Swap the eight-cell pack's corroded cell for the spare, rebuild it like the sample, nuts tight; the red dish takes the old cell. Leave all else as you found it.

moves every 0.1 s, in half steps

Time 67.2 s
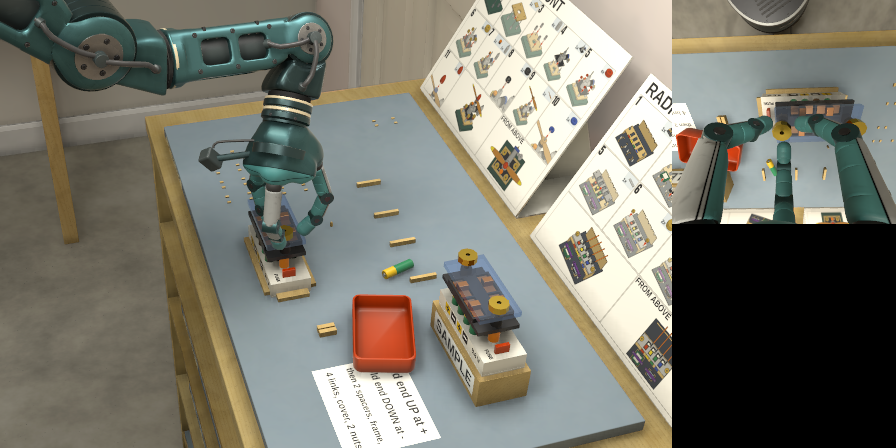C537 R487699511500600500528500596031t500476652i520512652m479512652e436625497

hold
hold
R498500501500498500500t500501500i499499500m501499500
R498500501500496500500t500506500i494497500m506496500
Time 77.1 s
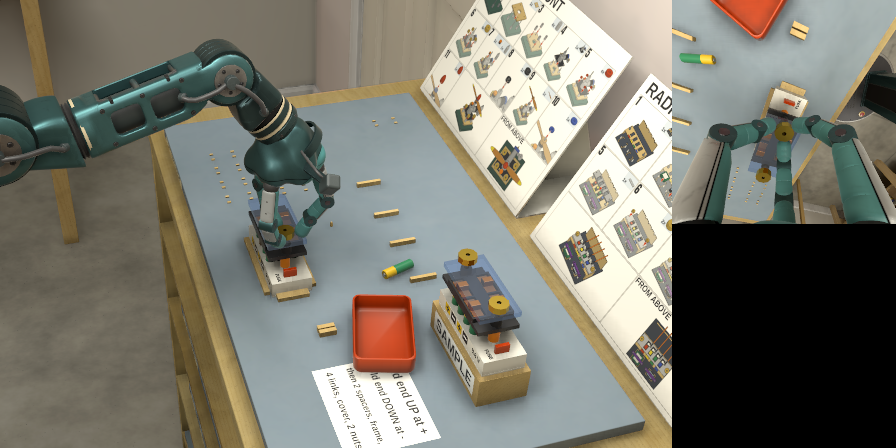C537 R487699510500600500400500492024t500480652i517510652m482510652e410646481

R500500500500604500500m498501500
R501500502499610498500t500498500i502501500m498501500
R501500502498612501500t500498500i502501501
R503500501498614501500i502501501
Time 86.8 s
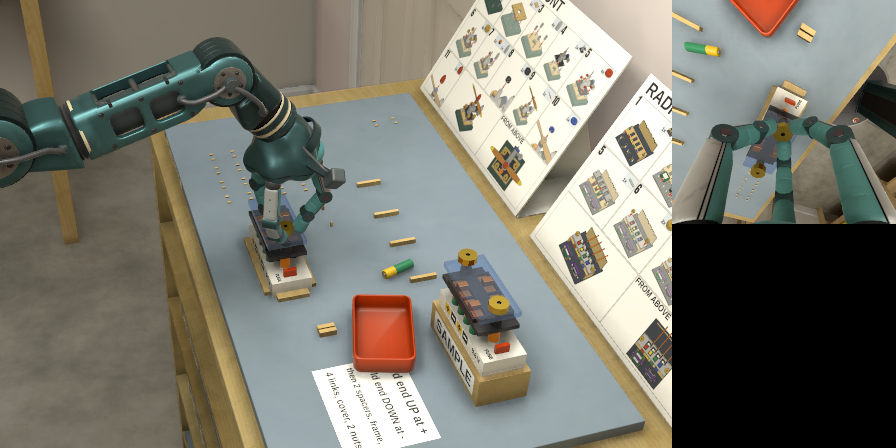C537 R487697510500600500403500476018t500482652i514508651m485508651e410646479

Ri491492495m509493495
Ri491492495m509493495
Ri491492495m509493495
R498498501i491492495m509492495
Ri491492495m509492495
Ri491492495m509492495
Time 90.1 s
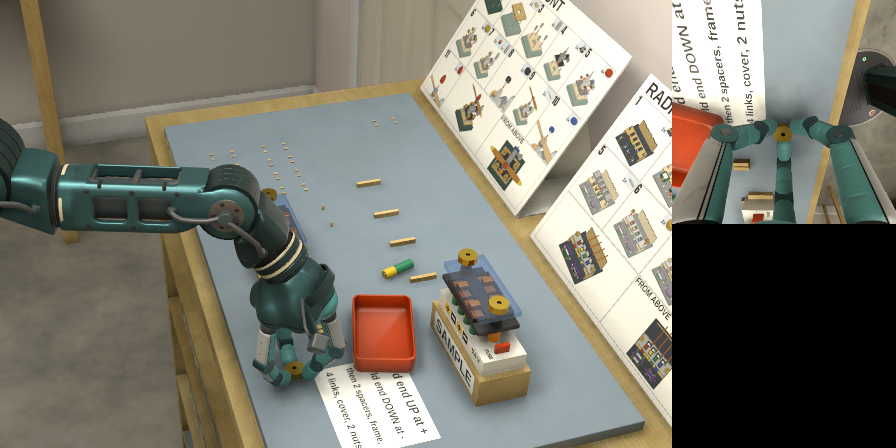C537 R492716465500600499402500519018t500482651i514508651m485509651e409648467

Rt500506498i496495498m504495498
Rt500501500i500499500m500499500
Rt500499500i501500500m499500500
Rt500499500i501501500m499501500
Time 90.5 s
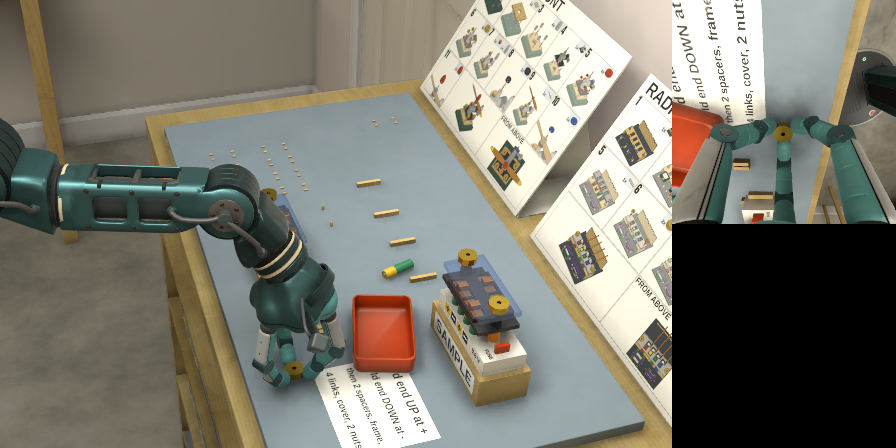C537 R492716465500600499402500519021t500481652i516509652m484509652e409648467

R500498500t500498499i501501499m498501499
R500496500t500497499i502501499
R500492500t500495500i505503500m495503500
R500486500502502499500t500495501i505503501m495503501
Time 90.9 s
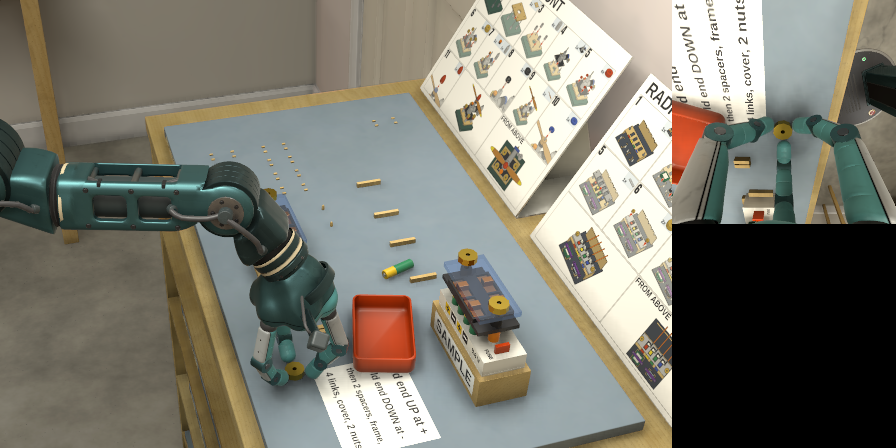C537 R492715465500600500402500519029t500476652i519511651m481511651e409648467

R499478503502506499500i505503501
R499468507500512500500
R498460514498520501500
R497456523500528500500t500499500
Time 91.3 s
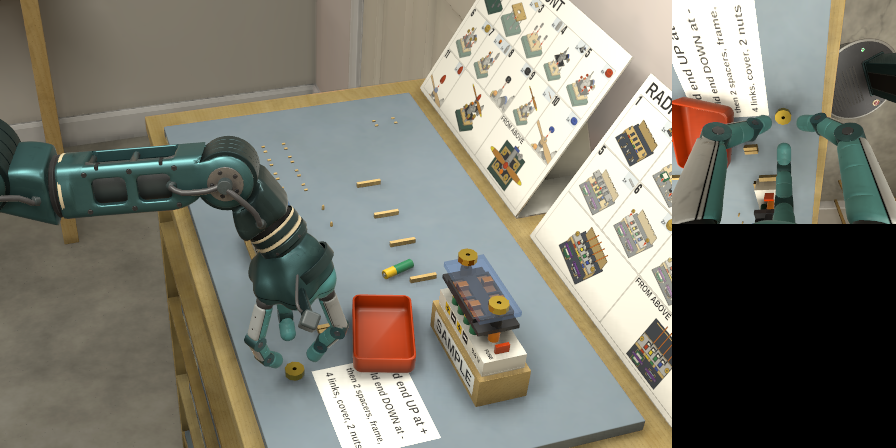C537 R491707467500600500405500530035t500474652i523513652m478513652e408648468

R496456535500532500500
R493456547500536500500
R489458558500536500500
R489464568500536500500
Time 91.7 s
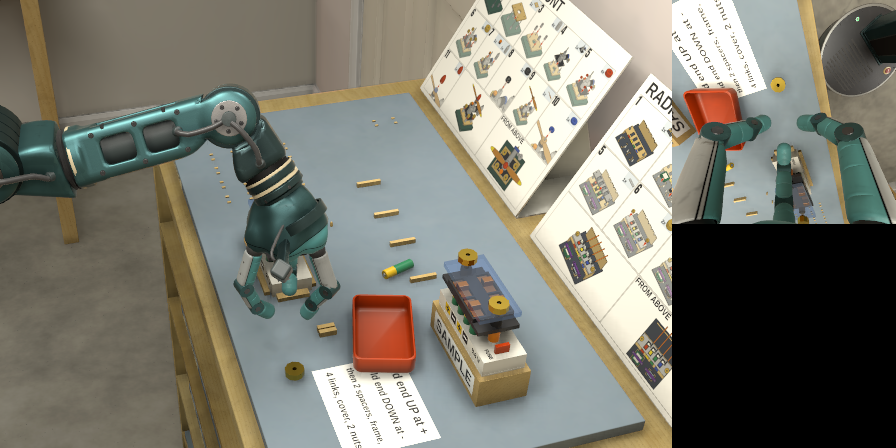C537 R489698478501600500416501554036t500474652i523513652m478513652e409647473

R488470576501538502500
R485474584501538502500
R485478588500538500500
R486484590500538500500
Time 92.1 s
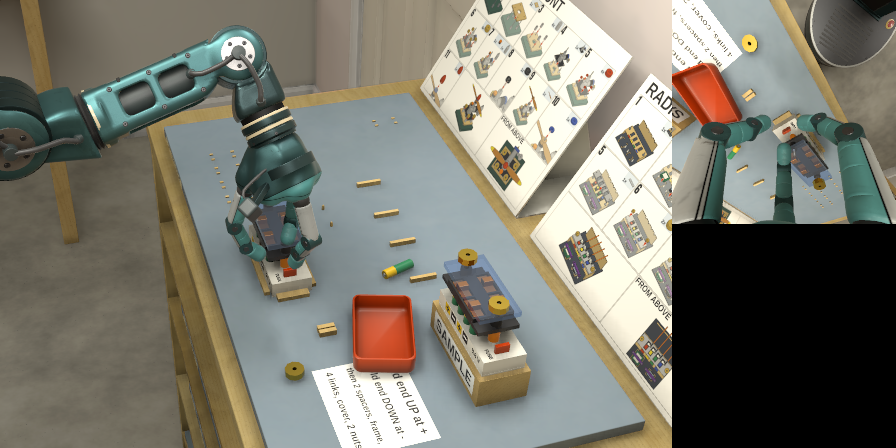C537 R486693496501600500435501576036t500474652i523513652m478513652e414645481

R486488590501536502500
R485492588501536502500
R486494585500538500500
R486498581500538500500
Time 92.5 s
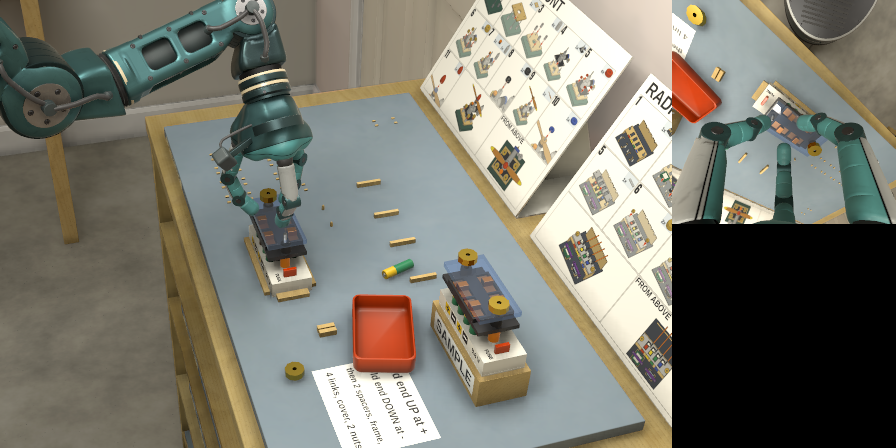C537 R483691515501600499458501591036t500474652i523513652m478513652e420639493

R487500574501536502500
R487504565501536502500
R491506554502536499500
R495508542502536499500
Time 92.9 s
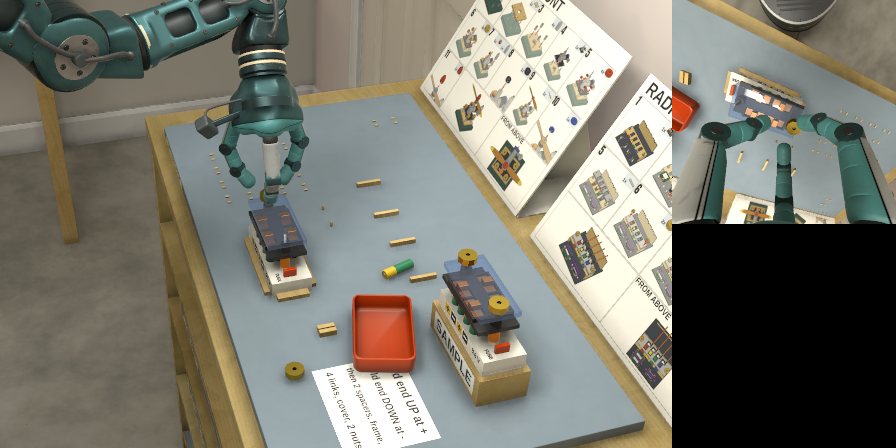C537 R481692528501600500484500599036t500474652i523513652m478513652e426630503

R496508530500532500500
R497506519500528500500
R498504510500520500500
hold
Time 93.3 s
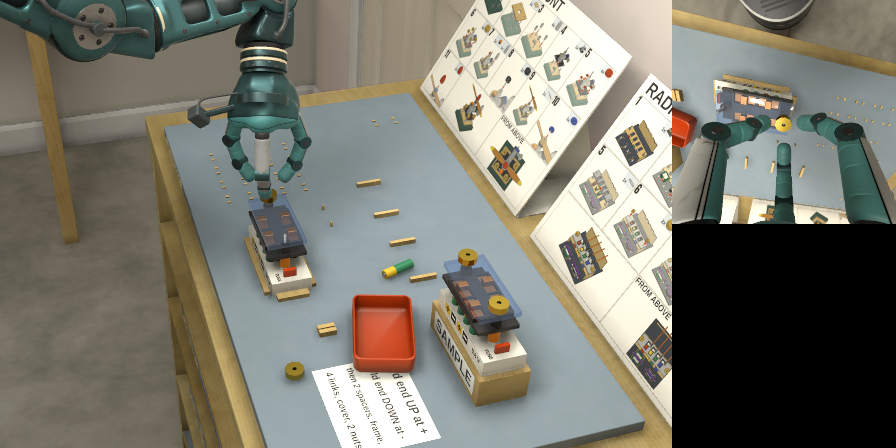C537 R480694532501600499502501600036t500474652i523513652m478513652e430624508

hold
R500500500
hold
R500502500t500501500i499499500m501500500
R502504499503502501500t500504498i495497498m505497498
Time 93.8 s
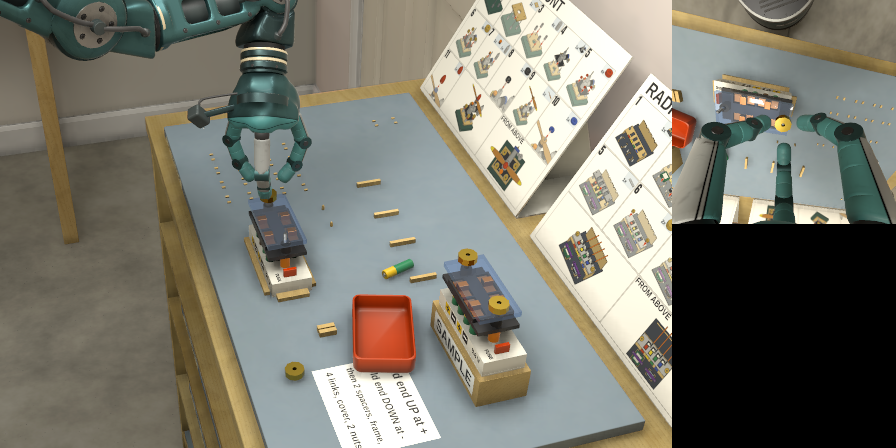C537 R480694532501600499502501600034t500474652i522513652m478512652e430623508

R503508501t500501500i499500500m501500500
R503512501500504500500t500504499i495497498m505497498
R502516499500504500500t500499501i501501501m498501501
R502516499t500501500i498499500m502499500
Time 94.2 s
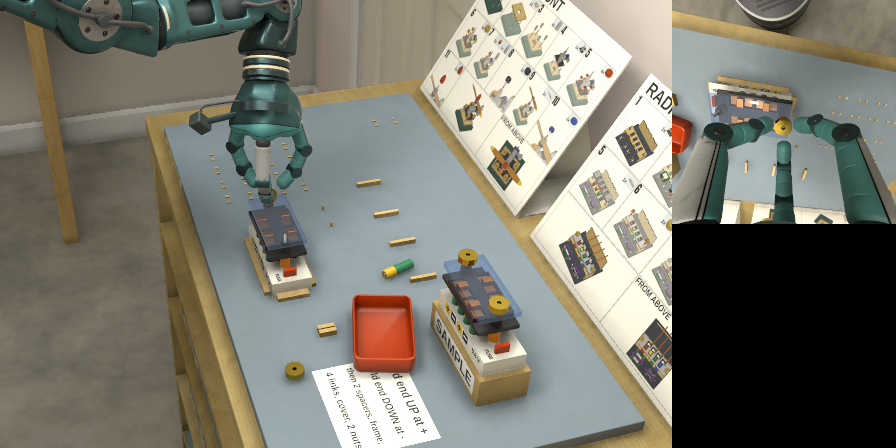C537 R480697532500600500504500600029t500476652i519511651m481511651e432621509

R500516500t500498501i503501502m497502502
R500514500i502501501
R500510500
hold
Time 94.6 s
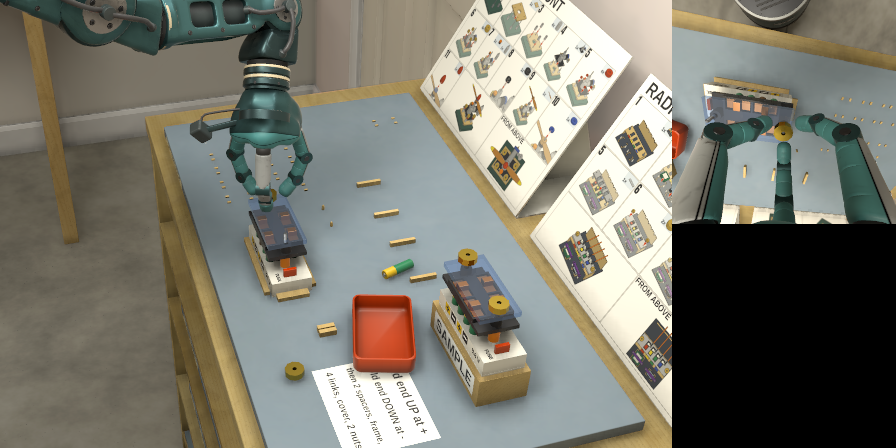C537 R480699532500600500504500600032t500475652i521512652m479512652e433620510

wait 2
Rt500505500i496498500m504497500
Rt500510500i491495500m509495500
Rm508496500
R500502500501498502500t500505497i492496496m508495496
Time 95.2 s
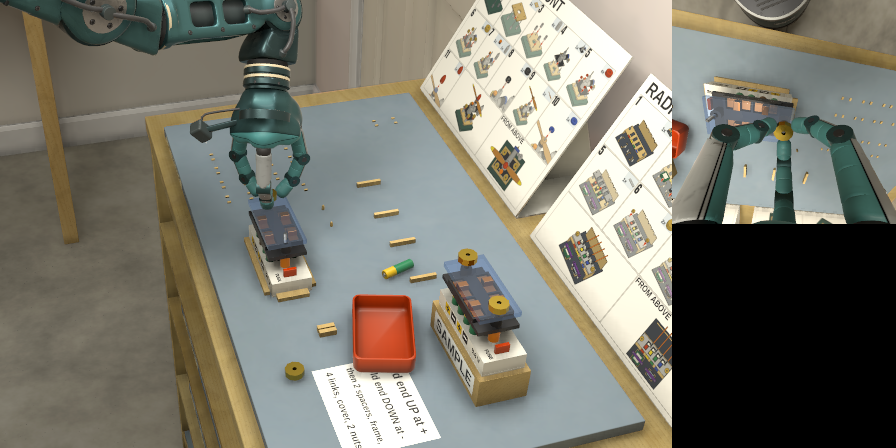C537 R481699532500600500504500600020t500482653i516509653m485509653e433619510

R500504500501494502500t500510494i487493492m513493492
R500504500500484500500t500514492i483490488m517490488
R501502502500450500500i484490490m516491490
R501502502502414499500t500512494m515491491
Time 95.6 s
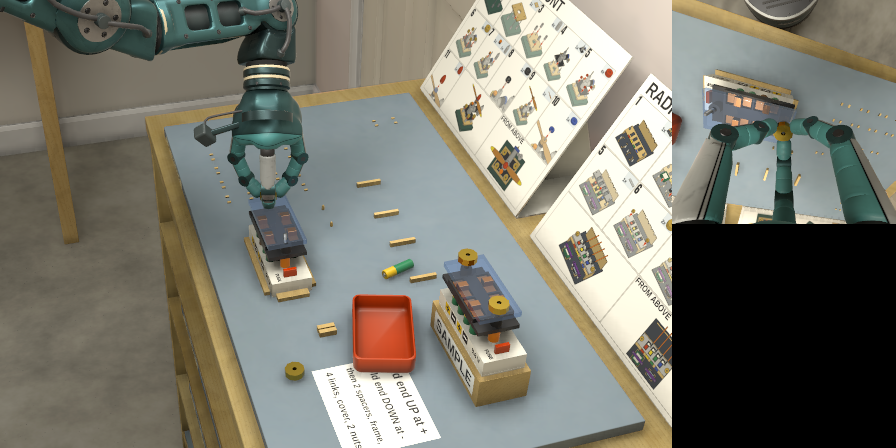C537 R481700532500600500494500600017t500482651i515508651m486508651e430623508

R500500500502394499500
R500500500502388499500
R500502500500386500500
R500502500499388498500
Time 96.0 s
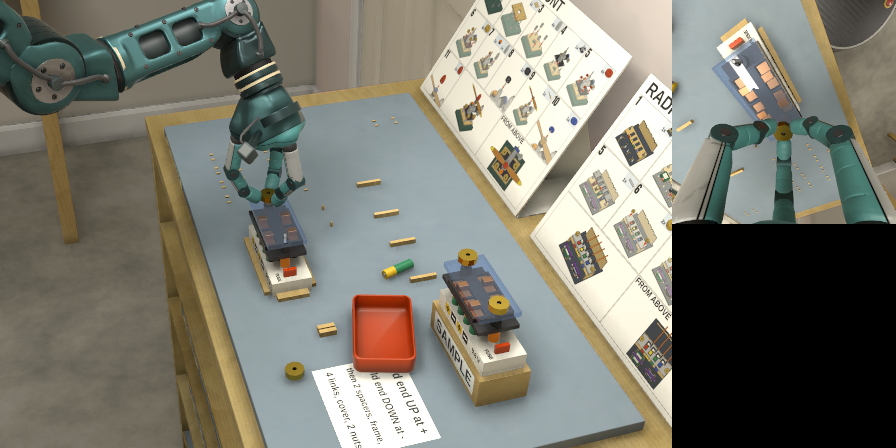C537 R480700532498600500419499559017t500482651i515508651m486508651e417637499

R500500500502388499500
R502500499502392499500
R503500501502430499500
R503500501502474499500
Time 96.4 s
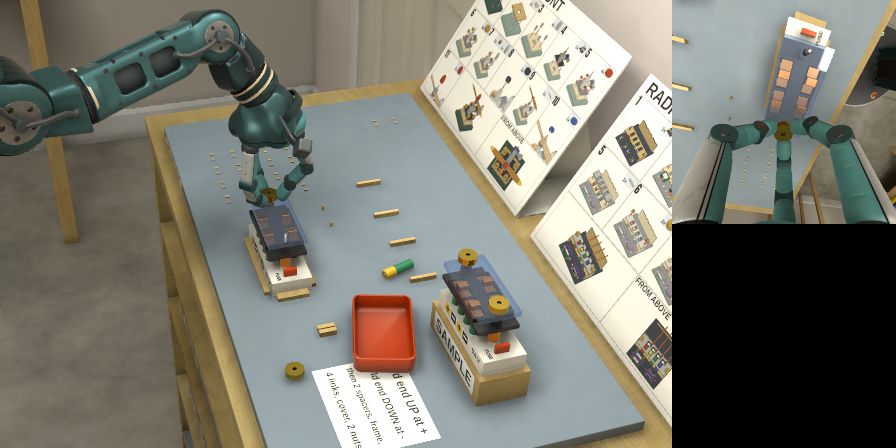C537 R480700532499600500400499492017t500482651i514508651m486508651e411643490

hold
R500500500500500500500t500513494i485490491m514491491
Ri485490491m514491491
Rt500510495i488492493m511492493
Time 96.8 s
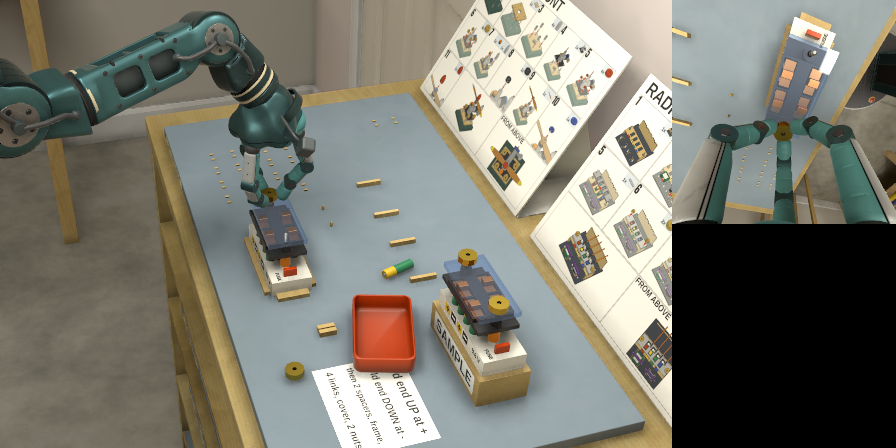C537 R480700532499600500401499490017t500482651i514508651m486508651e411644490

Rt500504499i495497498m505497498
R500498500500502500500t500499500i501500500m499500500
R500498500500506500500t500499500
R503500501500514500500t500498500i501501500m499501500
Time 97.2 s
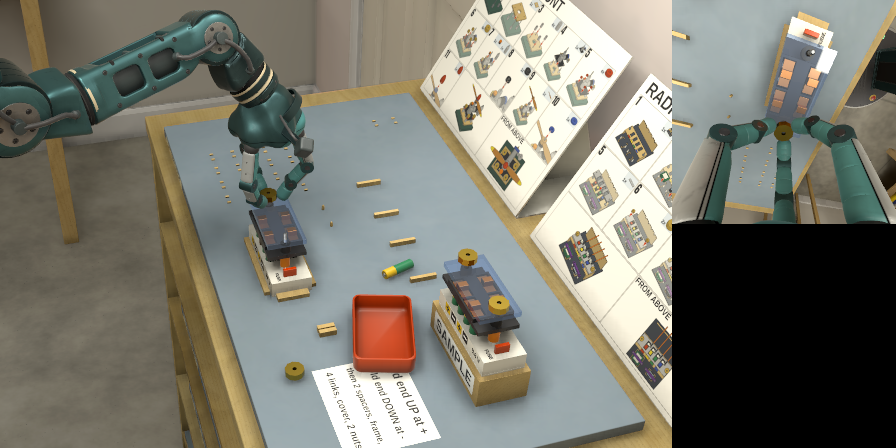C537 R480699532499600500400499493021t500480652i516509652m484509652e411644490

R503500501500542500500t500498499i501501499m499501499
R500500500500572500500i502501499m498501499
R500500500500588500500t500499500
R500500500498590501500
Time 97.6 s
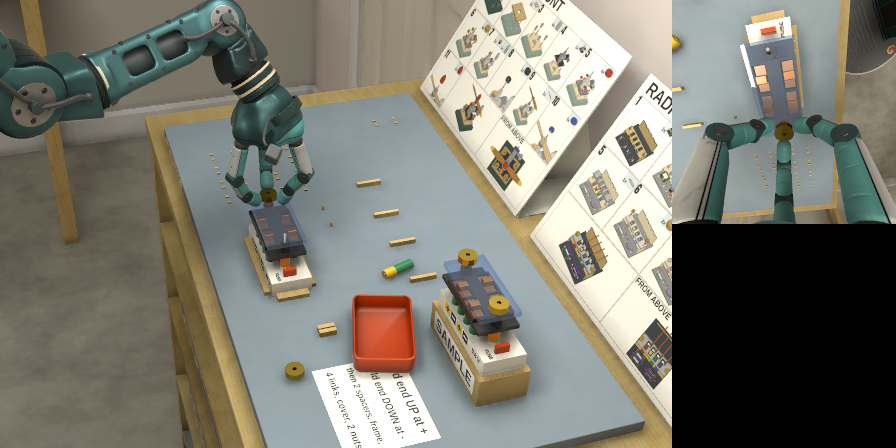C537 R480699532499600501411499545025t500478651i518510651m483510651e414641495

R501500502498592501500t500499501i502501501m497502501
R501498502500592500500t500498501i502501501
R500498500500592500500i502501501
R500500500500590500500m498501501
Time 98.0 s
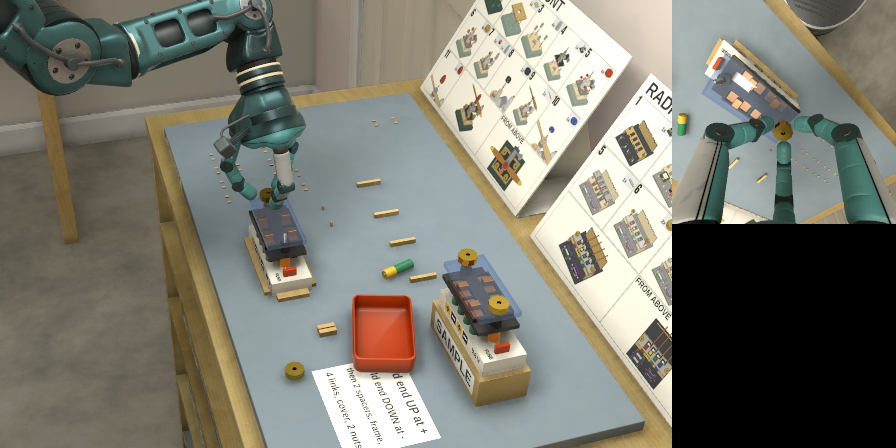C537 R480699532500600501459499591030t500477652i520512652m480512652e423632504

R502500499498592501500
R502500499500588500500t500499500
R500500500500558500500
hold
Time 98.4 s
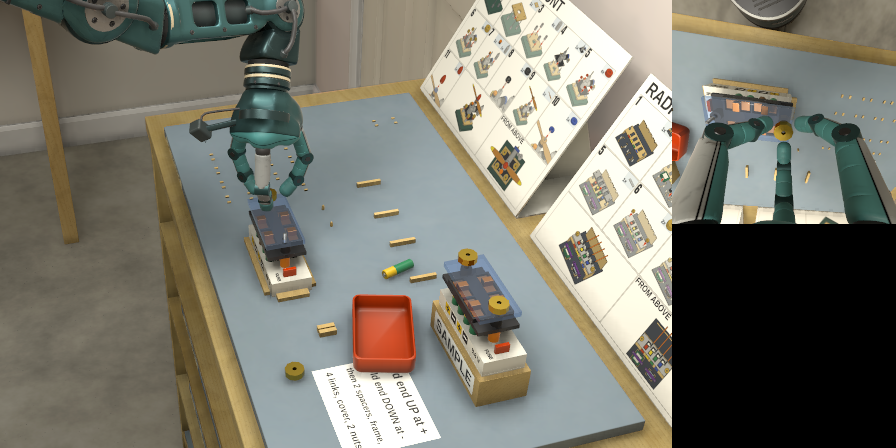C537 R481699532500600501509499600031t500476652i520512652m479512652e434619510

hold
hold
Rt500502500i499499500m502499500
R500500500500498500500t500507500i494497500m507496500
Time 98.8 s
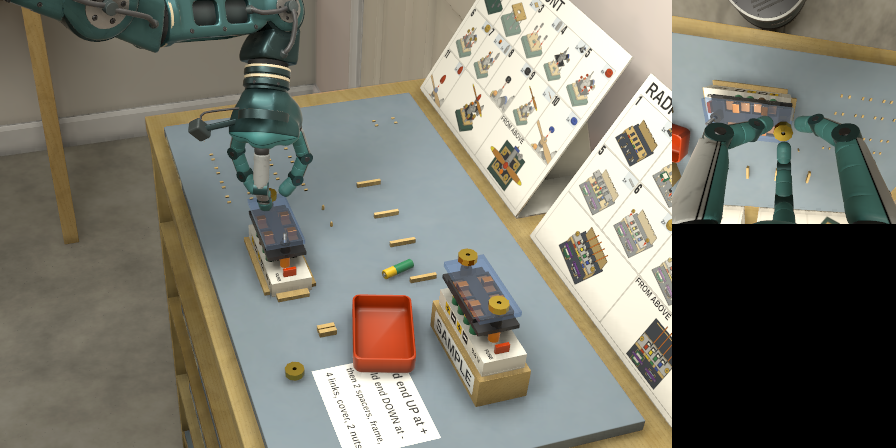C537 R480699532500600501509499600029t500477652i520511652m480512652e434618510

R502500499500494500500t500511500i491495500m510494500
R500500500500482500500t500503499i495497498m505497498
R500500500500448500500t500507496i490494494m510494494
R500502500500412500500t500512492i484491489m516491489
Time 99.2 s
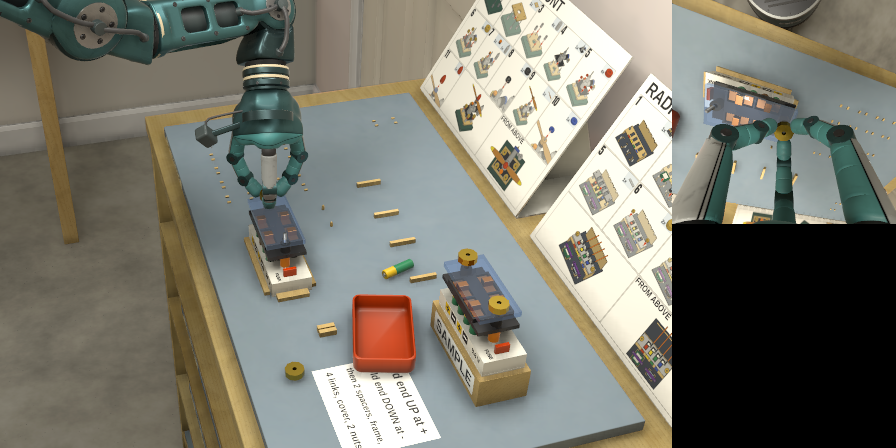C537 R481700532499600501481499598018t500482652i515509651m485508652e430623508

R500500500500394500500t500513493i484490490m516491490
R499498498500390500500
R499498498500390500500i485491491
R499498498501390497500
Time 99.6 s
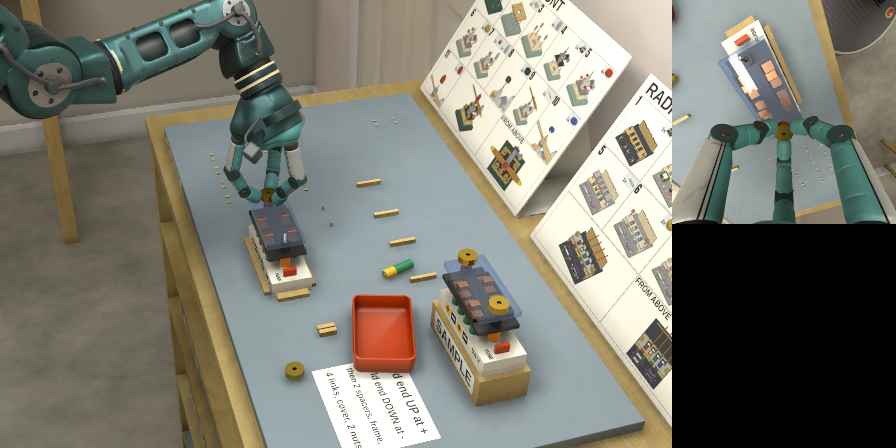C537 R480700532499600500416499554017t500483651i515508651m486508651e418637499

R499500498502390499500i485491491
R499498498500390500500
R501498497500392500500
R502498499502400499500
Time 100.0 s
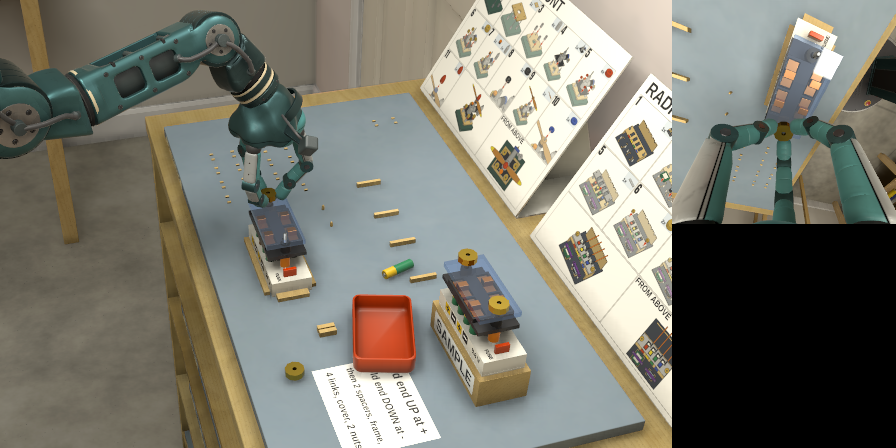C537 R480699532499600499403499477017t500483651i515508651m486508651e411644490

R502498499502436499500
R502500499502474499500
hold
hold
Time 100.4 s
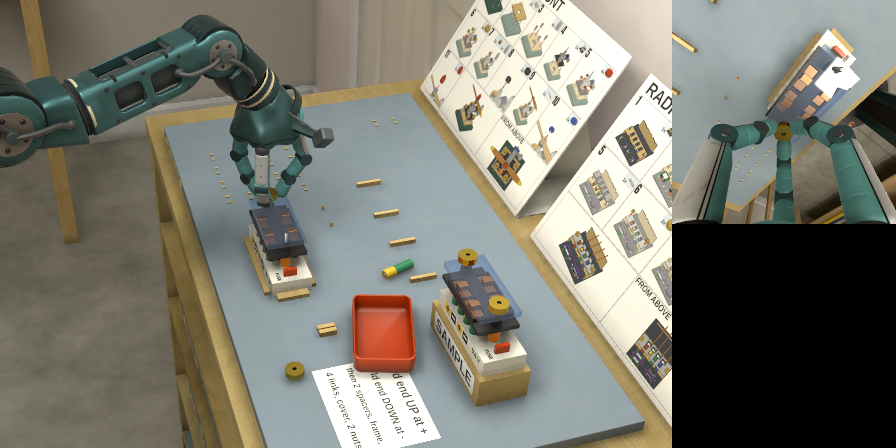C537 R480699532500600500409500458017t500482651i514508651m486508651e410645487

R500498500500502500500t500510495i488492493m512493493
R500498500500504500500t500504499i495497498m505497498
R500500500500506500500t500499500i501500500m499500500
R500500500500516500500t500499500
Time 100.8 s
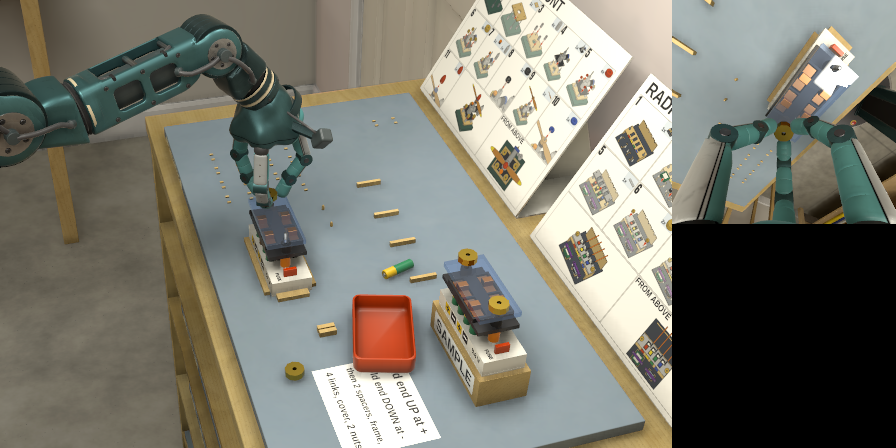C537 R480699532500600500408500461020t500481652i516509651m484509652e410645487

R500500500501552502500t500498500i501501500m499501500
R500500500499588503500t500498500i502501500m499501500
R503500501498606501500t500498499m499501499
R501500502499610498500
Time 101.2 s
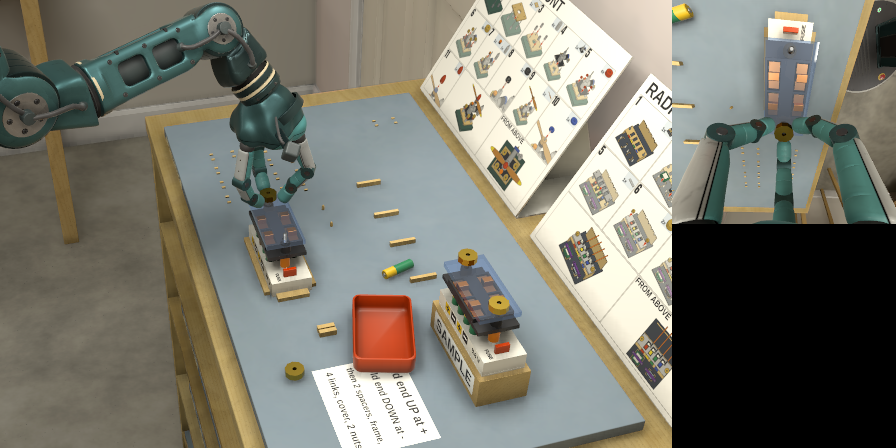C537 R480699532499600500403499524024t500479651i518510651m483510651e412642493

R501500502499610498500t500499500i501501500m498501500
R501500502500610500500
R501498502500610500500t500499501i502501500m498501501
R502500499498610501500t500498501i502501501m498501501
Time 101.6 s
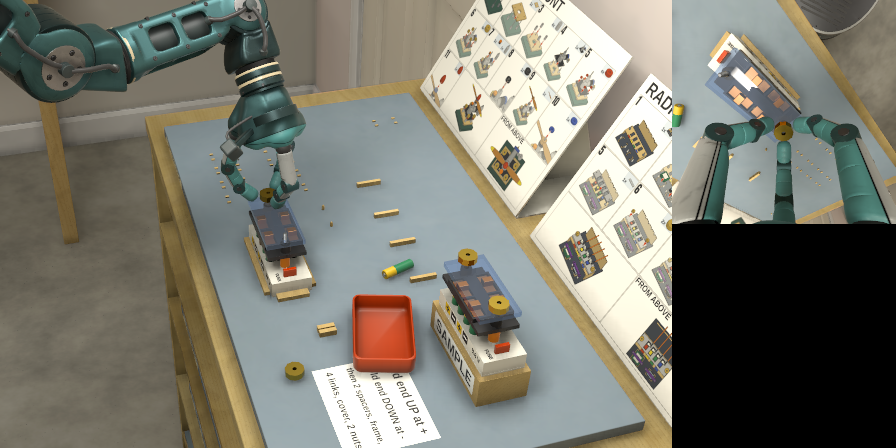C537 R480699532500600501452499587028t500477652i519511651m481511652e421633503

R502500499498604501500i502501501m498501501
R502500499500596500500
R500498500500568500500
hold
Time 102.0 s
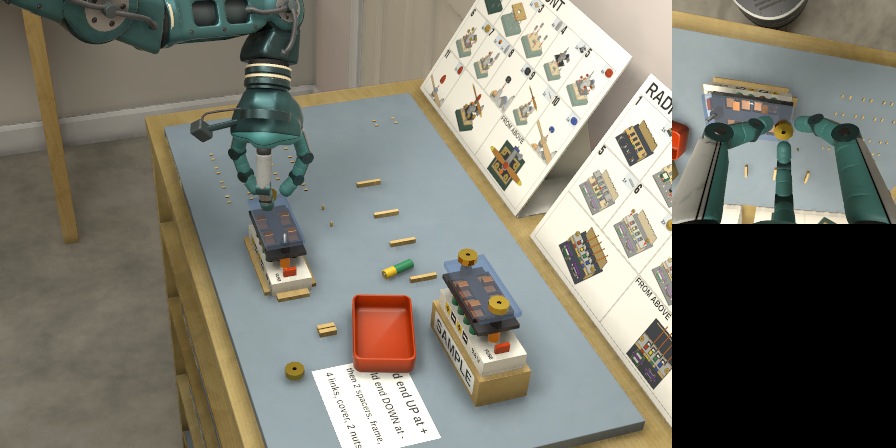C537 R481699532500600501508499600030t500476652i520512652m480512652e434619510

R499500498500506500500
hold
Ri499500500m501500500
Rt500506500i495497500m506497500
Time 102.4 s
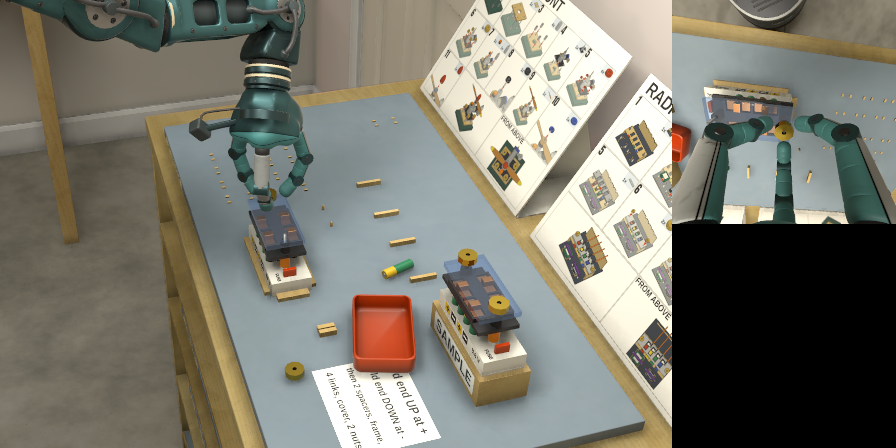C537 R481699532500600501509499600030t500476652i520511652m480511652e434618510

R500500500500498500500t500508500i494496500m506496500
R500500500500494500500t500503499i495497498m505497498
R498500501500490500500t500506497i491495495m509495495
R500500500500460500500t500509495i486492492m512493493
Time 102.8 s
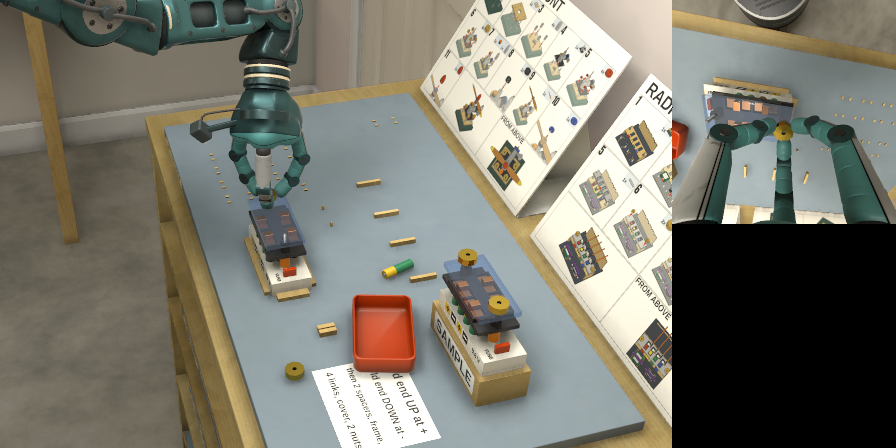C537 R481699532500600501502499600019t500481652i516509652m486508651e433620510

R500500500500420500500t500507497i491494495m508496496
R499498498500396500500t500506498i492495497m506497498
R497498499500390500500i491495496m506496497
R499500498500390500500t500508497i490494495m508495496
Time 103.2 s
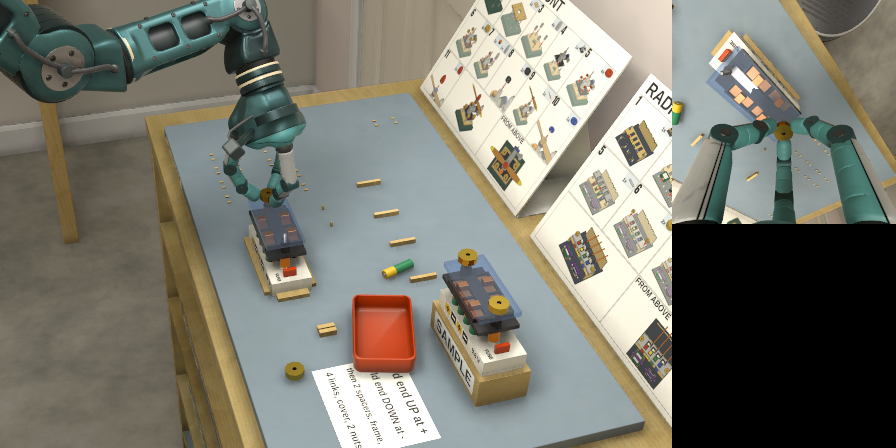C537 R480699532499600501433499574019t500481652i516509652m486508651e421633502

R499500498500390500500t500509496i489493494m510494495
R499500498500390500500i488493494
R499500498502390499500
R499500498502392499500m510494494
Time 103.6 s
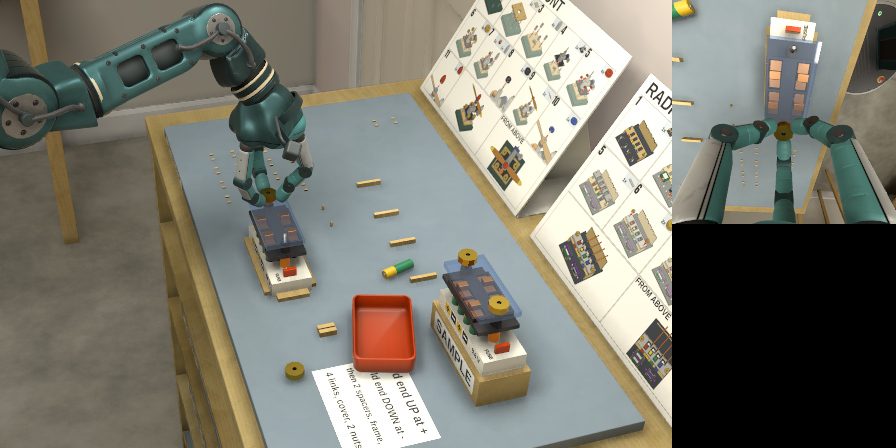C537 R480699532499600500400499502018t500482652i515509652m486508651e412642492

R499500498500396500500i489493494
R500498500499422498500
R502498499501464497500
Rt500507497i491494495m508495496
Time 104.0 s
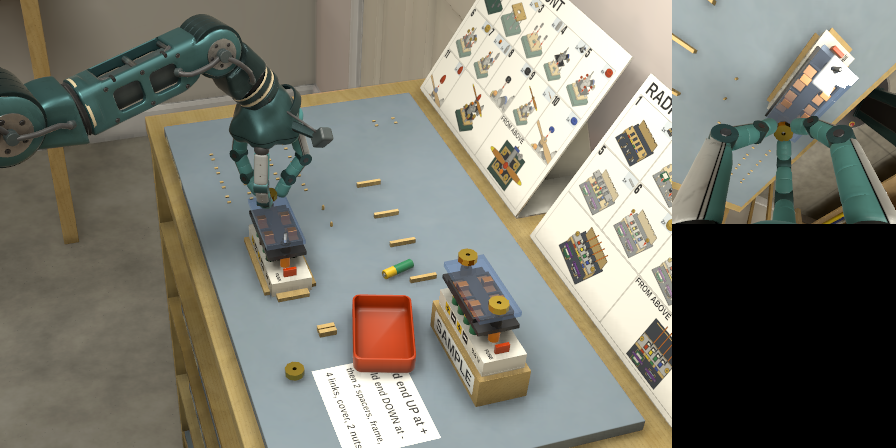C537 R480699532500600500409500458018t500482652i515509652m486508651e410645487

Rt500505497i493495496m506496497
R500500500501500502500i493495496m505496497
Rt500503499i497498499m503498499
R500500500500502500500t500500501i499500500m501500500
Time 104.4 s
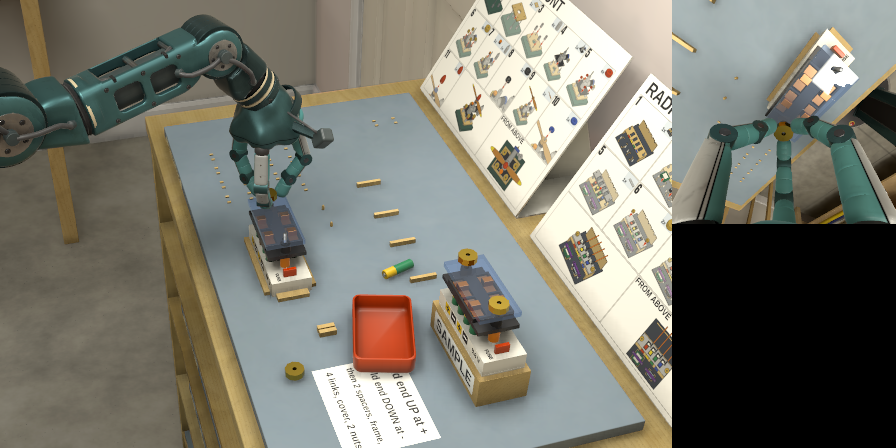C537 R480699532499600500409500458020t500481652i516509652m485509652e410645487

R500500500500504500500t500499500i501500500m499500500
R500500500500508500500t500498500i501501500m499501500
R500500500498536501500t500498499i502501499m498501499
R500500500498576501500t500497500i502501500m498501500
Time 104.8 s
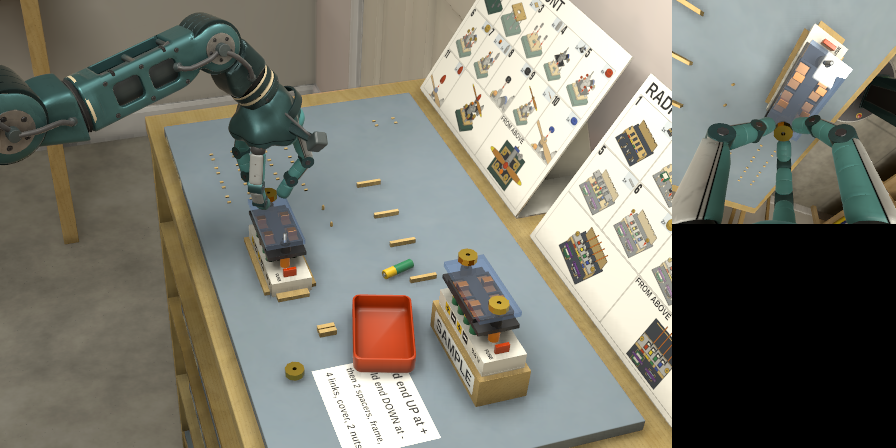C537 R480699532499600500403499477024t500479652i517510652m483510651e410644488

R501500502500602500500t500498500i502501500m498501500
R501502502500610500500
R501500502500610500500i502501500m498501500
R501500502500610500500t500499500
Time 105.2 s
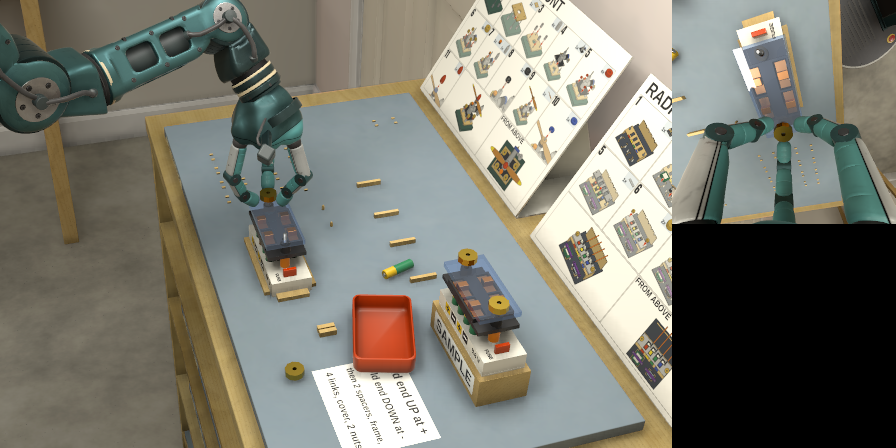C537 R480699532499600501416499554028t500477652i519511652m481511652e415640496

R501500502500610500500m498501500
R503500501498610501500t500499501
R502500499498608501500
R502500499498602501500t500499501
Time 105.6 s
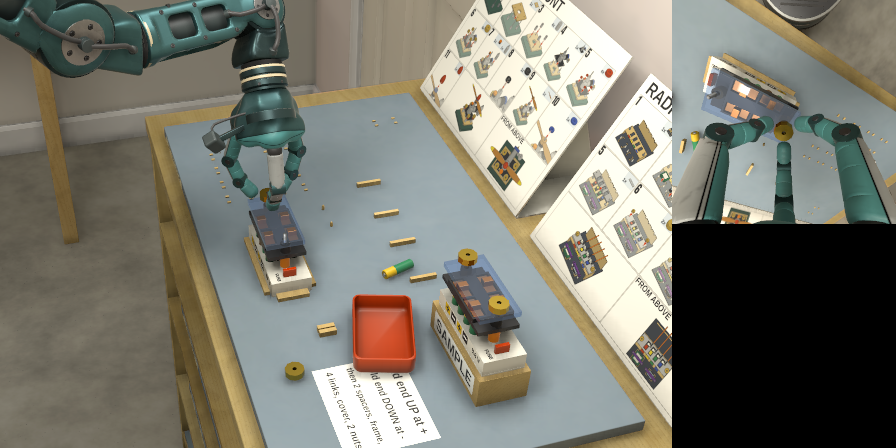C537 R481699532500600501481499598030t500477652i520512652m480512652e427627506

R500500500500582500500
R497500499500542500500t500499500
R499500498500512500500m499500501
hold
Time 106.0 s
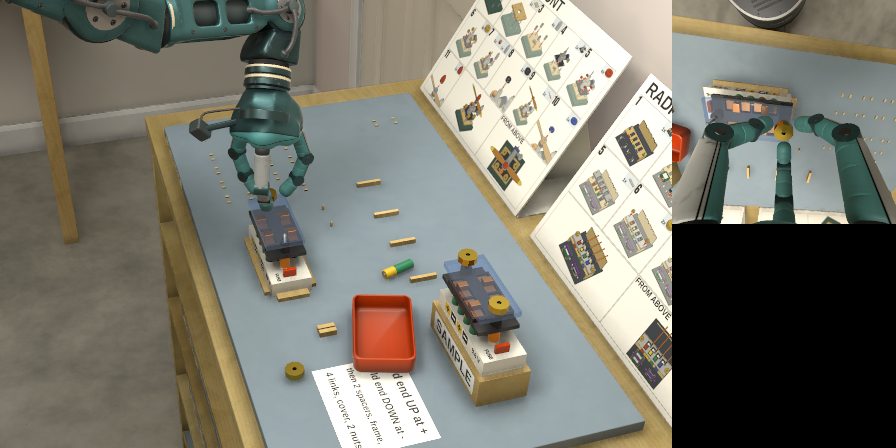C537 R481699532500600501509499600031t500476652i520512652m479512652e434619510

Ri501500500
Rt500505500i497498500m504498500
R500500500t500510500i492495501m509495500
R500500500500496500500t500502499i498499499m503498498
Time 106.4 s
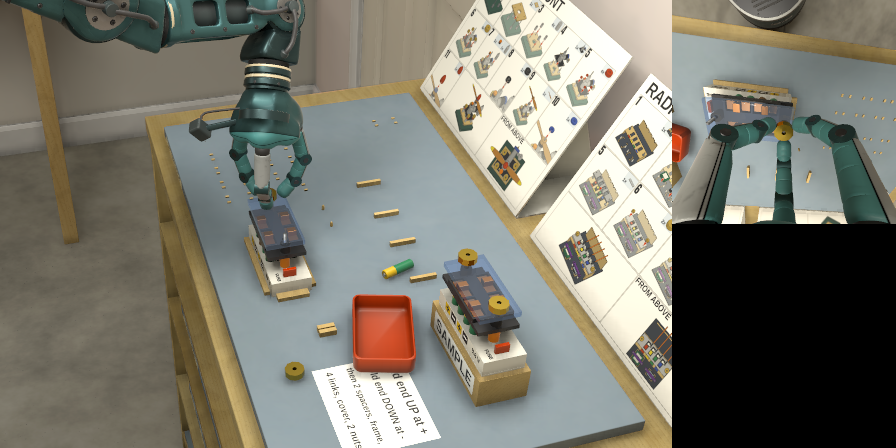C537 R481699532500600501509499600021t500481653i517510653m484509653e434619510

R500500500500492500500t500504498i494496497m507496497
R498500501500470500500t500507496i490494494m510494494
R498500501500432500500t500509496i489493494m511494495
R498500501500402500500t500507497i492495496m508496496
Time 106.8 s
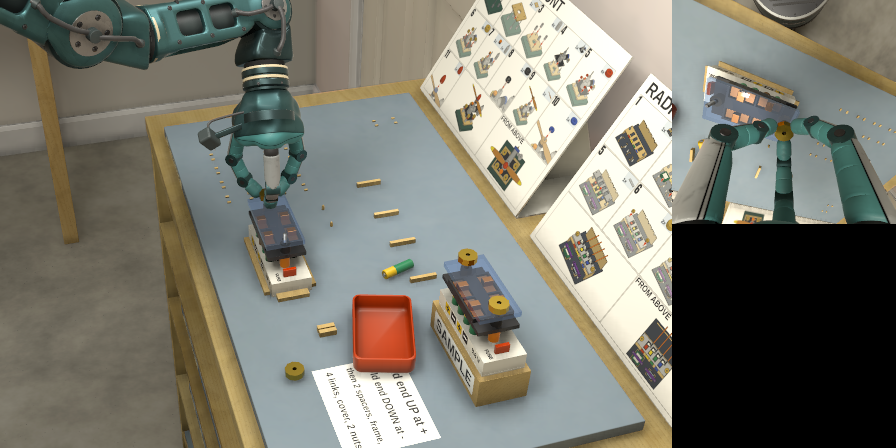C537 R481699532500600501474499596018t500482651i515509651m486508651e429625507

R498500501500392500500t500507497i490494495m508495496
R497500499500390500500t500508496m509495495
R497500499500390500500
R499500498500390500500
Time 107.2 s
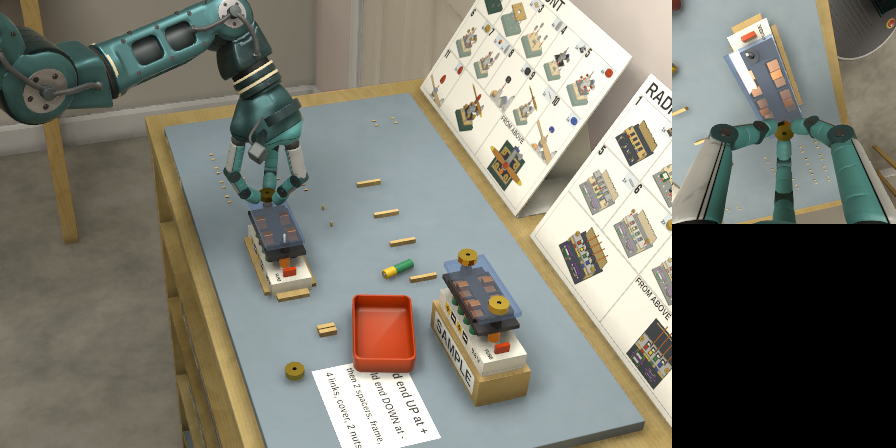C537 R480699532499600500412499547018t500482651i515509651m486508651e417638498

R499500498502390499500
R499500498502392499500
R499500498502394499500
R502500499502410499500
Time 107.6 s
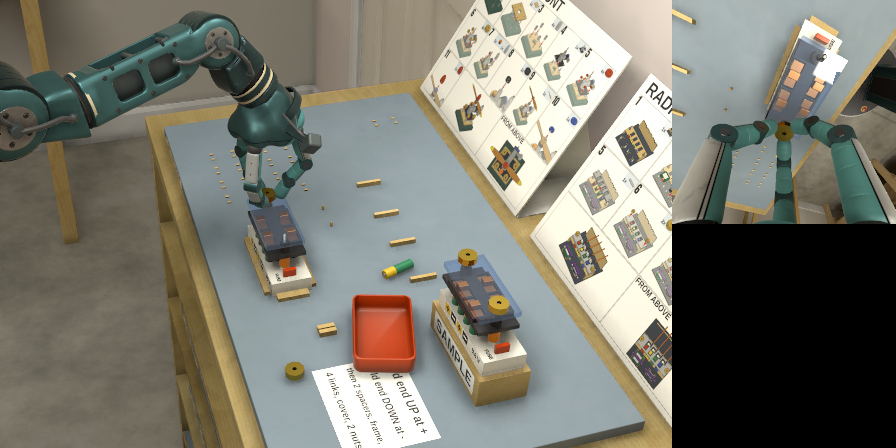C537 R480699532499600499404499470018t500483651i515509651m486508651e410644489

R502500499502450499500
Rt500507497i490493494
Rt500506497i491494495m507495496
Rt500504499i494495497m505497498
Rt500502499i496497498m503498499
Rt500501500i499499500m501500500
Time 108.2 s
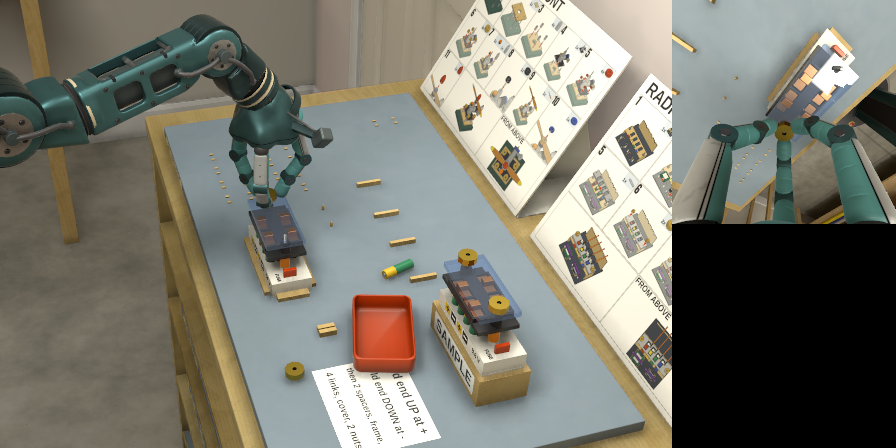C537 R480699532500600500409500458019t500482651i516509651m485508651e410645487

R500500500500504500500t500500499i501500500m500500499
R500500500500508500500t500499500i501501500m499501500
R500500500500526500500t500498500i502501500m498501500
R500500500498564501500t500498500
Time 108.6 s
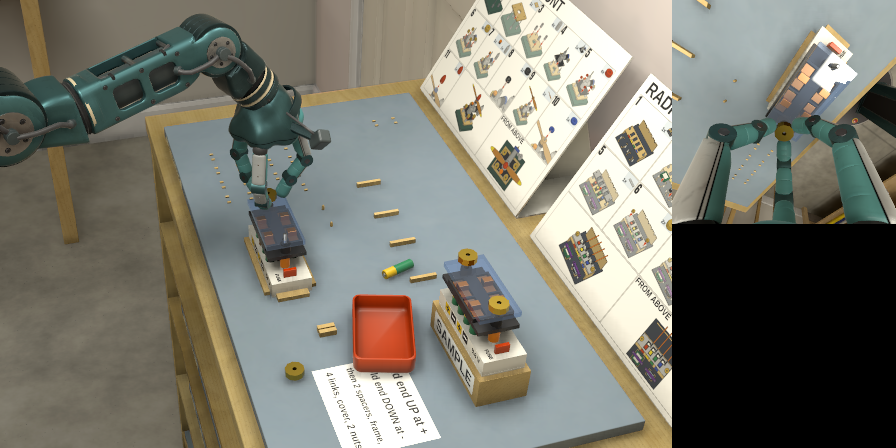C537 R480699532500600500406500467022t500480651i517510652m484509651e410645488

R500500500499596503500
R501500502500608500500m499501500
R502500504499610498500t500498500i502501500m497501500
R502500504499610498500t500498501
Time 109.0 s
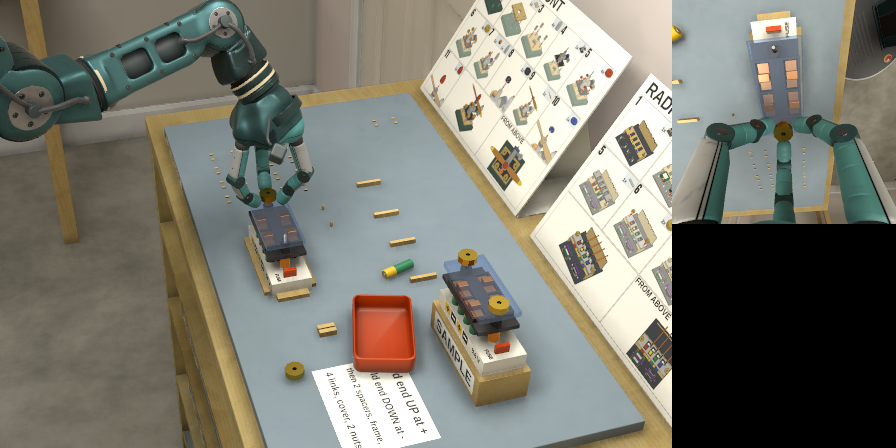C537 R480700532499600500408499540026t500478651i519511652m482510651e414640496

R503498501500610500500t500498501m497502501
R502500499500610500500i502501501
R502500499500608500500
R500500500498600501500t500499500
